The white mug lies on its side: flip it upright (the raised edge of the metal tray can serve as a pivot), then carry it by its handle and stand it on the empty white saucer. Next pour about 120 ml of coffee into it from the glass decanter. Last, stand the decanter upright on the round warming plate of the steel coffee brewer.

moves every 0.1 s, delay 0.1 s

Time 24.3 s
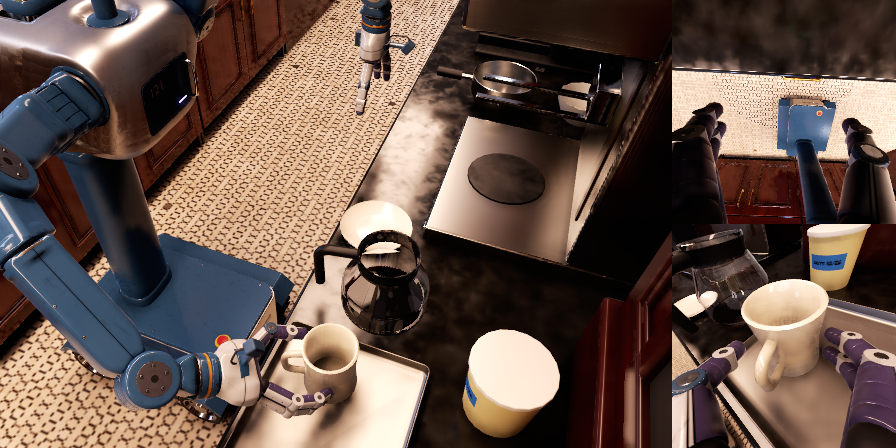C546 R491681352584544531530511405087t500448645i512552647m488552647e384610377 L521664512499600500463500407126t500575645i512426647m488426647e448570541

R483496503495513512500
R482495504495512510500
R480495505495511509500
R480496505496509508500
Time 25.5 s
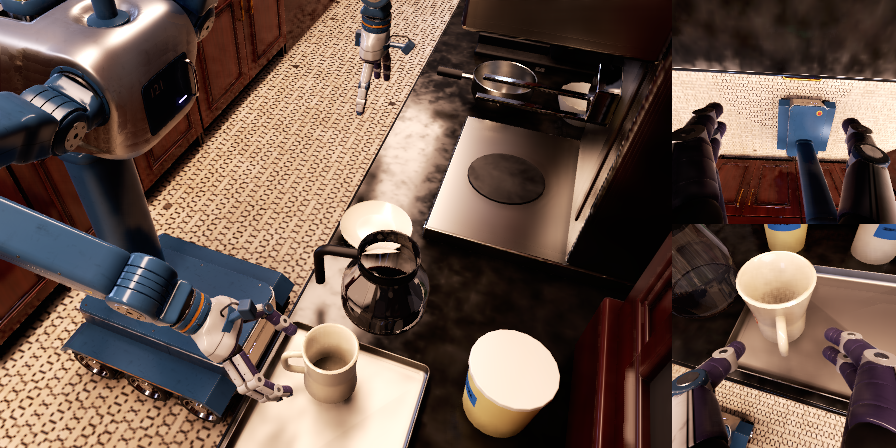C546 R482679354574567495492501400087t500448645i512552647m488552647e363606378 L521664512500600500463500407126t500575645i512426647m488426647e448570541

hold
R486498507500501501500t500505500i500495500m500495500
R485499507499502501500t500511500i500489500m500489500
R486498508t500511500i500489500m500489500
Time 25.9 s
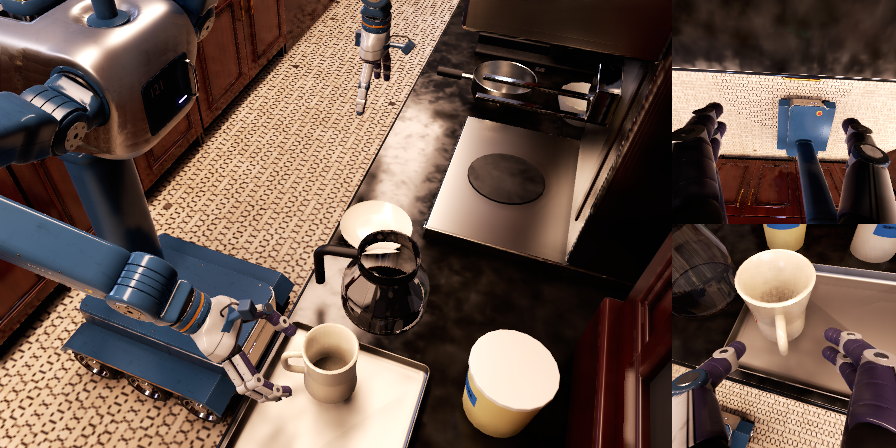C546 R482679353573568494491501400083t500450645i512550647m488550647e363606378 L521664512500600500463500407126t500575645i512426647m488426647e448570541

R487498508499501499500t500508500i500489500m500489500
R487499508t500505500i500488500m500488500
Ri500488500m500488500
Rt500510500i500488500m500488500
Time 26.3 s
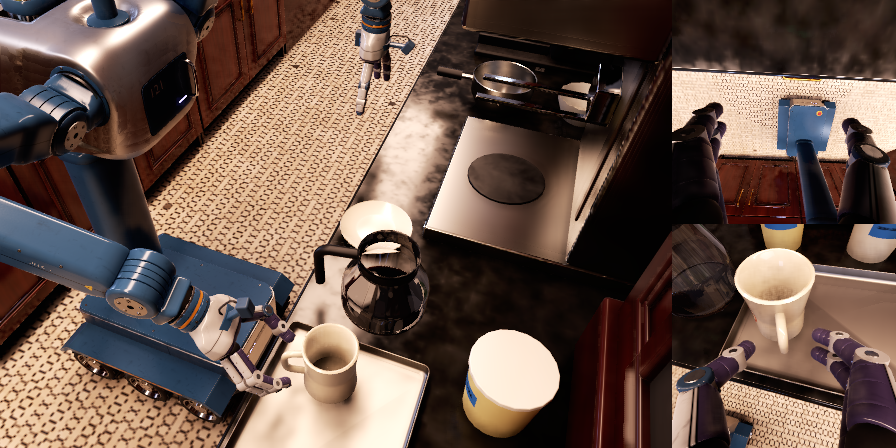C546 R481679354574567492490500401060t500460645i512536647m488536647e362607378 L521664512500600500463500407126t500575645i512426647m488426647e448570541

Rt500512500i500487500m500488500
Rt500512500i500488500m500488500
Rt500512500i500494500m500494500
Rt500504500
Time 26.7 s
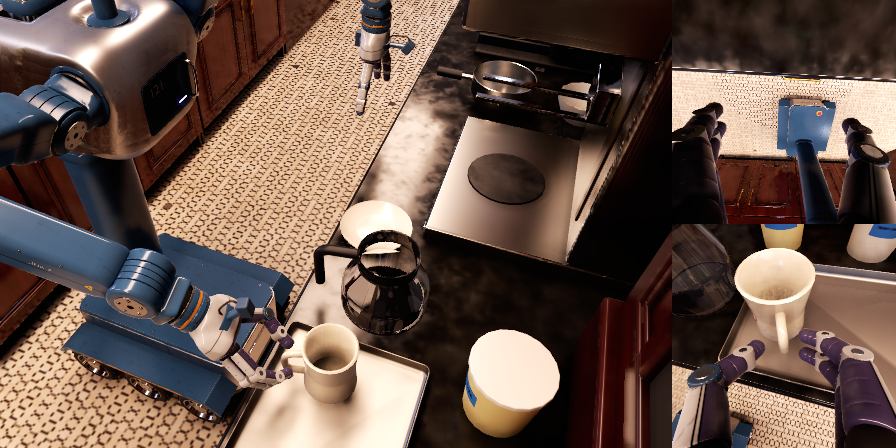C546 R481679354574567492490500401034t500471645i512522647m488523647e362607378 L521664512500600500463500407126t500575645i512426647m488426647e448570541

Rt500507498i500493498m500493498
Rt500504500i500498500m500498500
Rt500508498i500493498m500493498
Rt500502501i500501501m500501501
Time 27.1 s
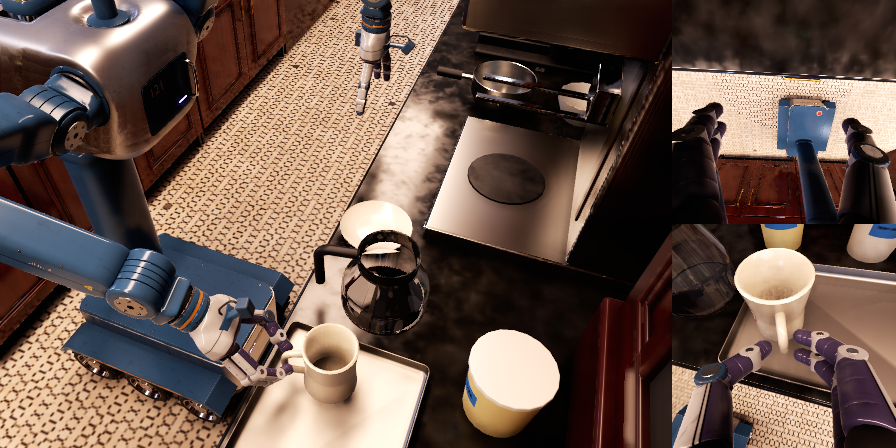C546 R481679354574567492490500401022t500479645i512518646m488518646e362607378 L521664512500600500463500407126t500575645i512426647m488426647e448570541

Rt500500501i500501500
hold
hold
Ri500501500
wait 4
R487499507
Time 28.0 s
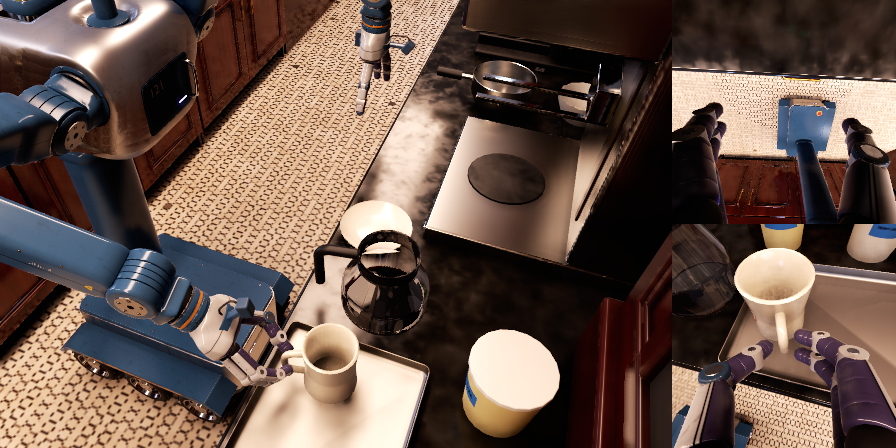C546 R481679354574567492490500401022t500480646i512519646m488519647e362607378 L521664512500600500463500407126t500575645i512426647m488426647e448570541

R486499508
hold
hold
R488498507
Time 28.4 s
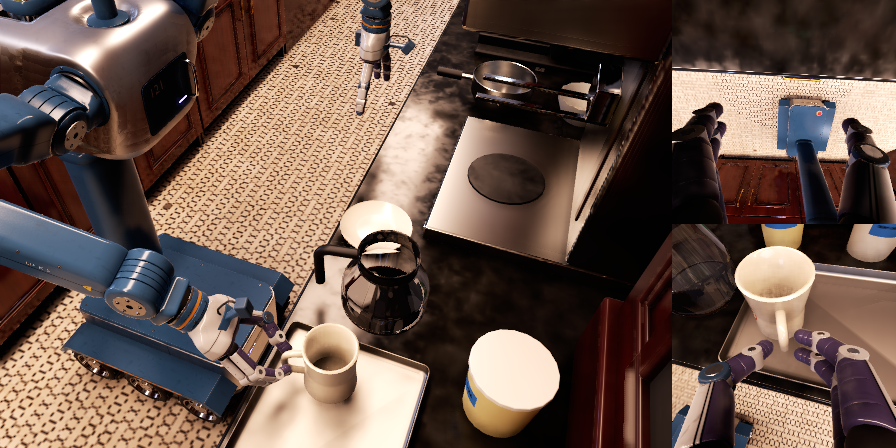C546 R481680354574567492490500401022t500480646i512519646m488519647e361608377 L521664512500600500463500407126t500575645i512426647m488426647e448570541

Rt500505500i500495500m500494500
R489498507
R490498507t500505500m500494500
Rt500506500i500495500m500494500
R488498507t500505500i500495500m500494500
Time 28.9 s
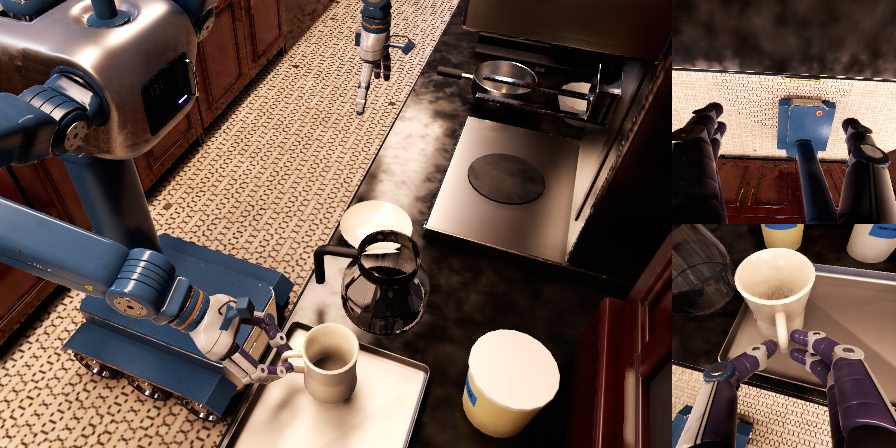C546 R481679354574567492490500401012t500485646i512515646m488513647e362607378 L521664512500600500463500407126t500575645i512426647m488426647e448570541

R487497507t500505500i500495500m500494500
R487495507t500500499i500495500m500493499
R488492507t500502499i500499500m500497499
R488488507t500513494i500492496m500491495
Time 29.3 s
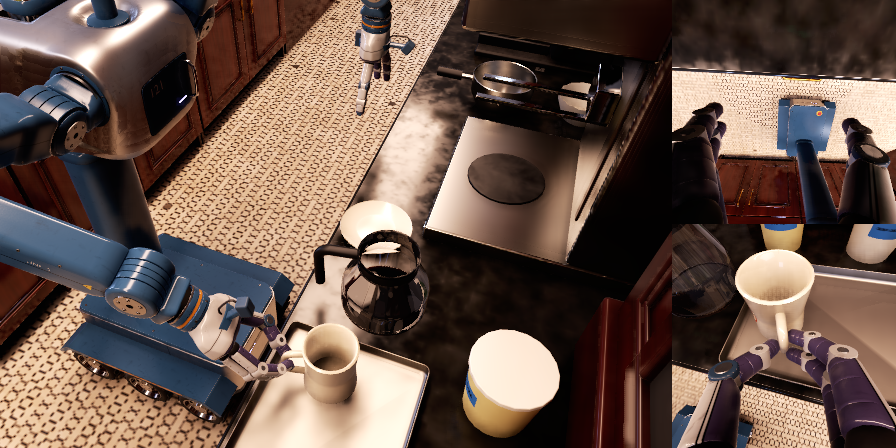C546 R481679354574567492490500401006t500486646i512511647m488509648e361607378 L521664512500600500463500407126t500575645i512426647m488426647e448570541

R488485507t500524488i500485492m500485492
R488485507t500530482i500477487m500480489
R488487506t500528483
R488491506499500500500t500527484i500476487m500479489
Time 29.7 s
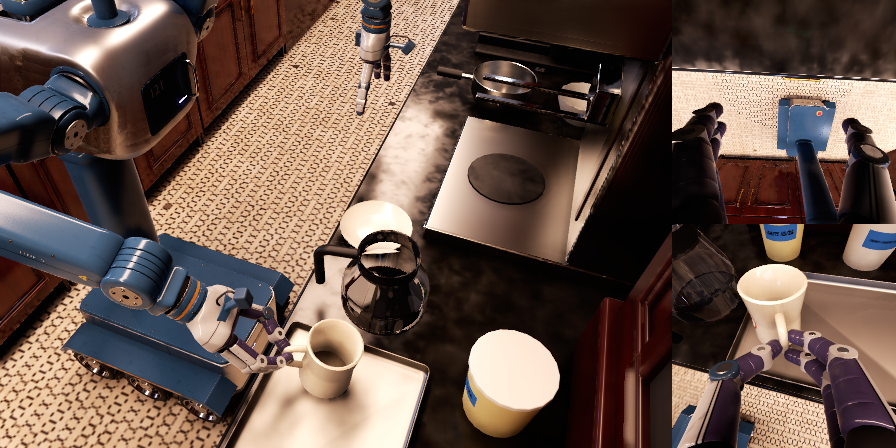C546 R481673354573567492489500401002t500490645i512511647m488507646e360606378 L521664512500600500463500407126t500575645i512426647m488426647e448570541

Rt500526485
Rt500525485
hold
R489498506
hold
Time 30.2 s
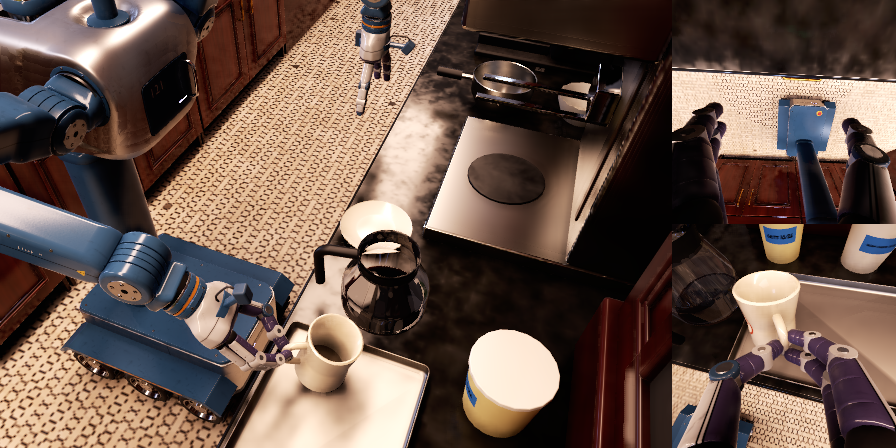C546 R481672354573568491489499401001t500491644i512511647m488507646e360605379 L521664512500600500463500407126t500575645i512426647m488426647e448570541

hold
R489498507501500499500
hold
R487501507
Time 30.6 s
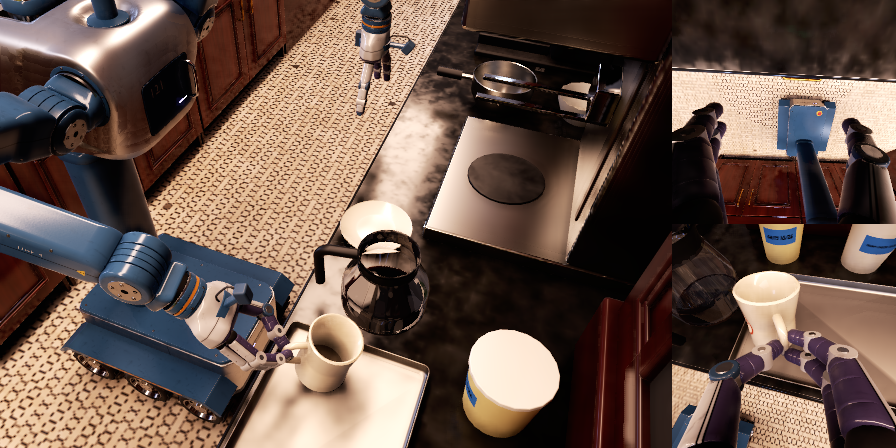C546 R481672354573567492489500401001t500491644i512511647m488507646e360605379 L521664512500600500463500407126t500575645i512426647m488426647e448570541

R484504507
R482507507
R480510507
R480510508t500525486i500475486
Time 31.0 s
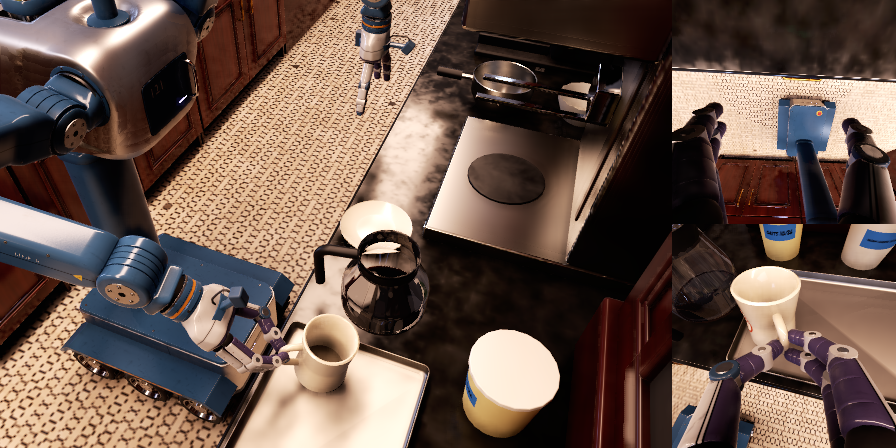C546 R479674354574567491489500401001t500491644i512511647m488507646e357608378 L521664512500600500463500407126t500575645i512426647m488426647e448570541

R482509507
R484506506
R485504507500500501500
hold
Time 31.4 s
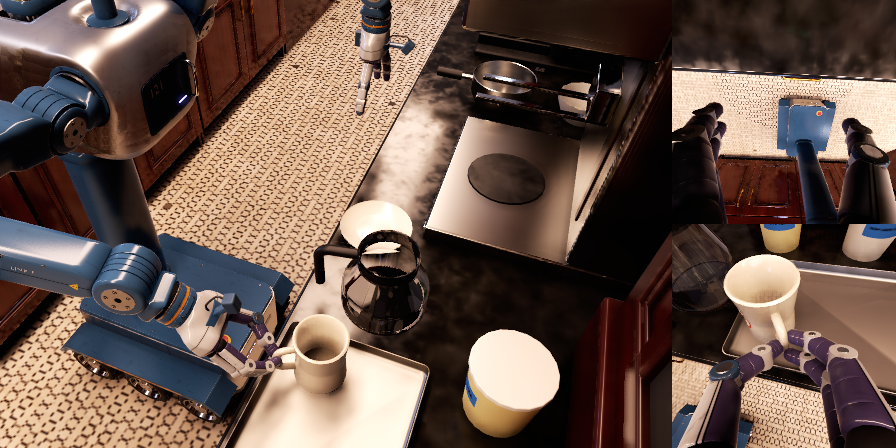C546 R477678354574567491489499401001t500491644i512510646m488507646e353617375 L521664512500600500463500407126t500575645i512426647m488426647e448570541

R487500506
Rt500522487i500474485
R487499505
hold
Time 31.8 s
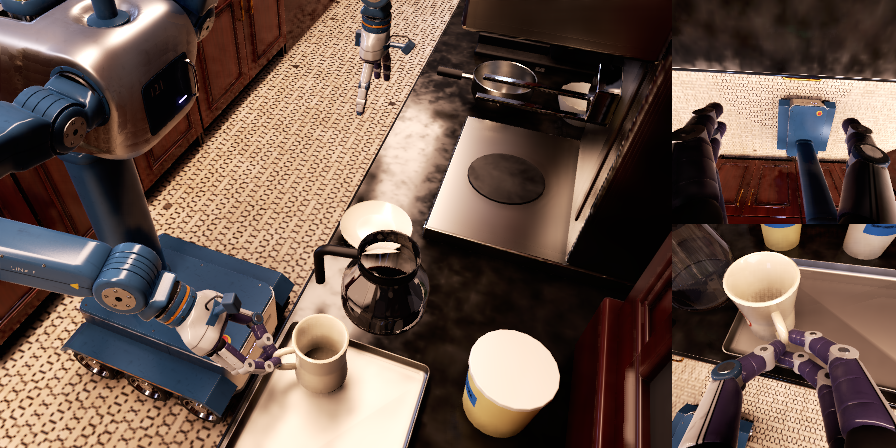C546 R477678354573567491488499401000t500493644i512511647m488498642e352618375 L521664512500600500463500407126t500575645i512426647m488426647e448570541

hold
Rt500511495i500486494m500494497
Rt500500501i500499500m500499500
Rt500498500i500502500m500502500
R488500505t500496500i500504500m500504500
Rt500490500i500509499m500514501
Ri500509499m500516502
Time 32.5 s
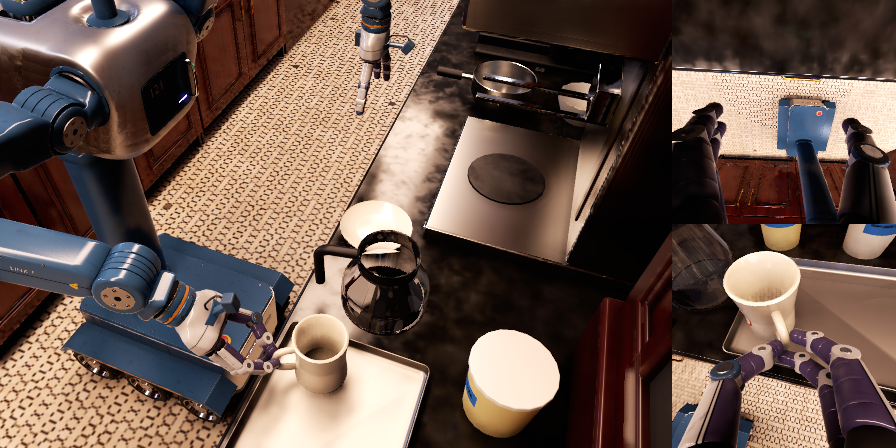C546 R476678355573567491488499401000t500491644i512514647m488500643e352618375 L521664512500600500463500407126t500575645i512426647m488426647e448570541

Rt500492501i500504500m500515503
hold
Ri500498500m500505501
Rt500499500m500503501
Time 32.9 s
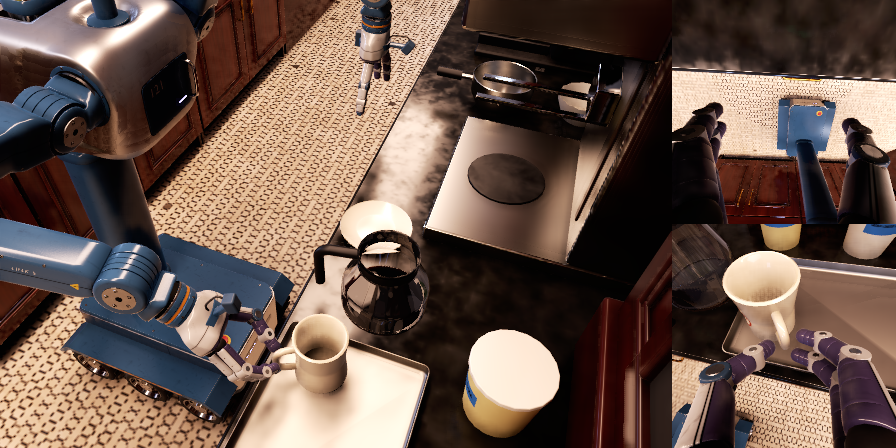C546 R477678354573567491488499401020t500481645i512521647m488516646e352618375 L521664512500600500463500407126t500575645i512426647m488426647e448570541

R488499505501499501500t500499500
R488499505501497501500
R488500505500494500500
R489500505500491500500
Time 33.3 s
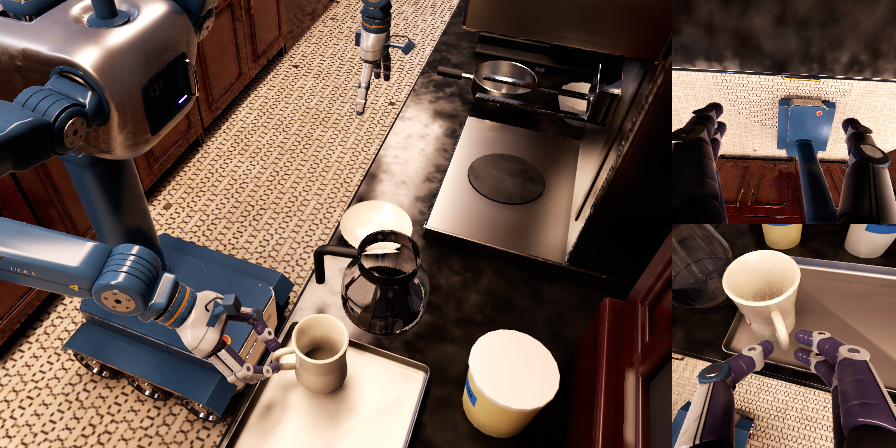C546 R477679354573568493490500400022t500480645i512520646m488519646e353617375 L521664512500600500463500407126t500575645i512426647m488426647e448570541

R489499503500490501500
R489499503500491501500
R489499504500492500500
R489498504499492499500
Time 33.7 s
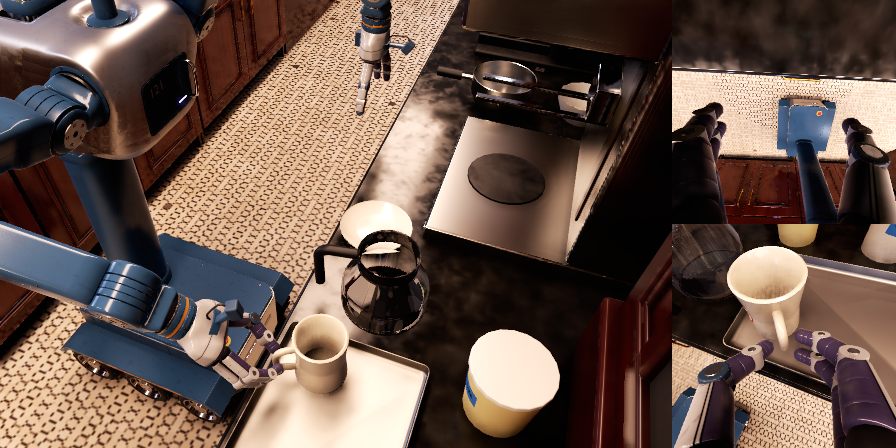C546 R477679354573569502503500400022t500480645i512519646m488519646e357613376 L521664512500600500463500407126t500575645i512426647m488426647e448570541

R489498503499493500500
R489498503499495500500
R489498504499496500500
hold
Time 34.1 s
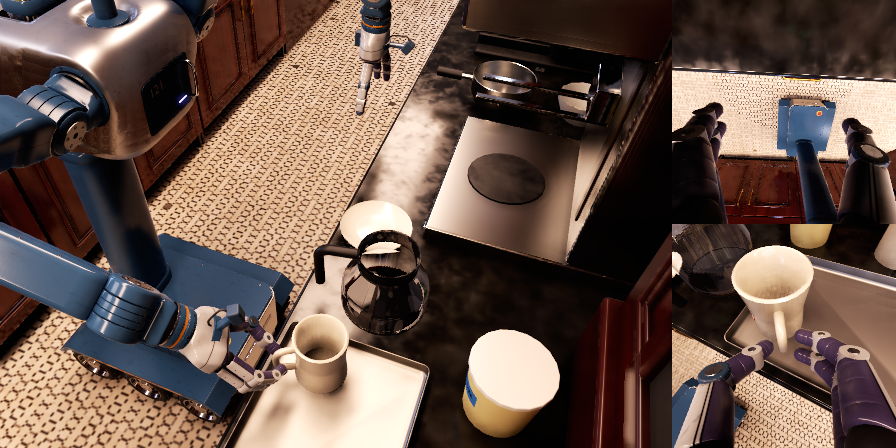C546 R478680353573568509512500401022t500480645i512519646m488519646e360611376 L521664512500600500463500407126t500575645i512426647m488426647e448570541

R488497504499498501500
hold
hold
hold
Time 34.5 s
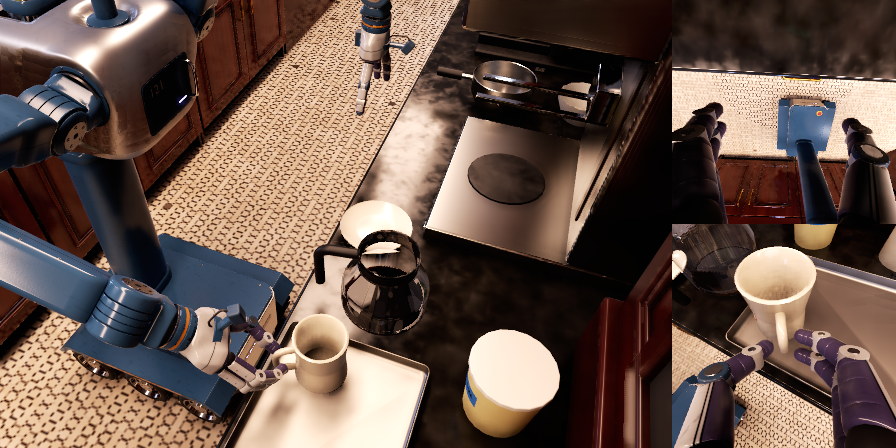C546 R478680354573568511515500401022t500480645i512519646m488519646e361610376 L521664512500600500463500407126t500575645i512426647m488426647e448570541

Rt500504500i500495500m500495500
hold
Rt500504500
Rt500504500i500495500m500495500
Rt500504500i500495500m500495500
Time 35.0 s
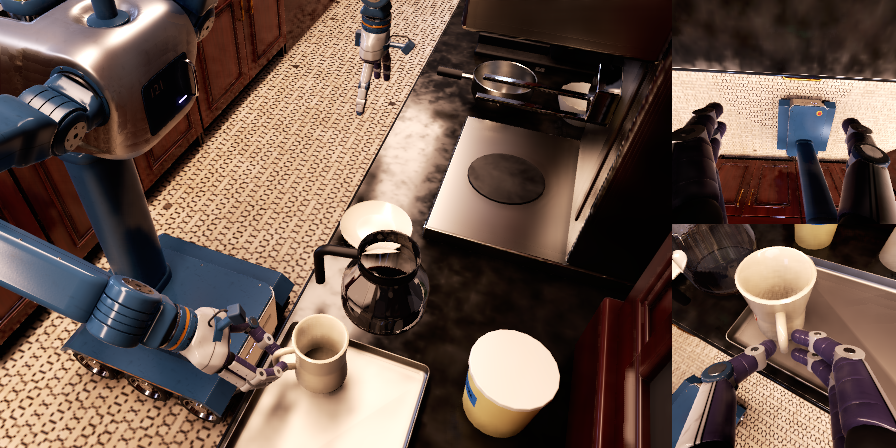C546 R478680354573568511515500401014t500484645i512515646m488515646e361610376 L521664512500600500463500407126t500575645i512426647m488426647e448570541

Rt500504500i500495500m500495500
Rt500504500i500495500m500495500
Rt500499500i500495500m500495500
Ri500498500m500500499
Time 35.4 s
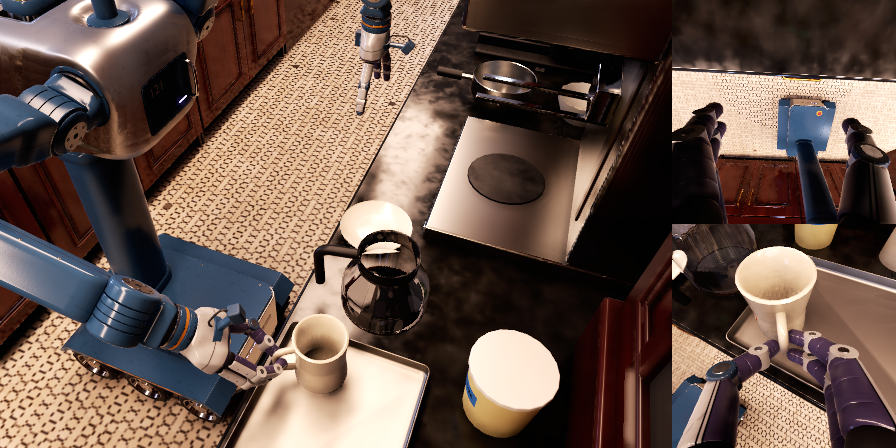C546 R478680354573568511515500401006t500487646i512511647m488510647e361610376 L521664512500600500463500407126t500575645i512426647m488426647e448570541

Rt500511495i500492496m500492496
Rt500523489i500486493m500485493
Rt500530483i500480489m500480490
R488498504499500500500t500527484i500480489
